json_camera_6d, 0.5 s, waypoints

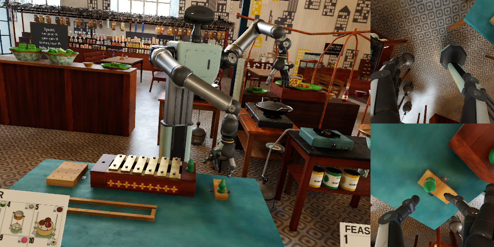R 180 227 1249, -9 95 31, -67 -29 69, 53, tips 0 -36 145, 23 102 129, 0 34 147, -23 102 129. L 572 -252 1631, -9 95 31, -90 5 -43, 126, tips 0 76 145, 23 -74 147, 0 -74 147, -23 -74 147. Base. Camera 1517, 9 -95 -31
{"right": {"position": [0.180, 0.227, 1.249], "rotation": [-0.741, 0.144, -0.656, -0.666, -0.288, 0.689], "gripper": 0.053, "thumb": [0.000, -0.036, 0.145], "index": [0.023, 0.102, 0.129], "middle": [0.000, 0.034, 0.147], "ring": [-0.023, 0.102, 0.129]}, "left": {"position": [0.572, -0.252, 1.631], "rotation": [0.419, 0.318, -0.851, -0.904, 0.053, -0.425], "gripper": 0.126, "thumb": [0.000, 0.076, 0.145], "index": [0.023, -0.074, 0.147], "middle": [0.000, -0.074, 0.147], "ring": [-0.023, -0.074, 0.147]}, "base": [0.000, 0.000, 0.000]}

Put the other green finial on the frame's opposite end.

{"right": {"position": [0.178, 0.292, 1.262], "rotation": [-0.757, 0.139, -0.638, -0.648, -0.281, 0.708], "gripper": 0.053, "thumb": [0.000, -0.037, 0.145], "index": [0.023, 0.101, 0.130], "middle": [0.000, 0.034, 0.147], "ring": [-0.023, 0.102, 0.129]}, "left": {"position": [0.571, -0.252, 1.631], "rotation": [0.419, 0.318, -0.850, -0.903, 0.052, -0.426], "gripper": 0.126, "thumb": [0.000, 0.076, 0.145], "index": [0.023, -0.074, 0.147], "middle": [0.000, -0.074, 0.147], "ring": [-0.023, -0.074, 0.147]}, "base": [0.000, 0.000, 0.000]}
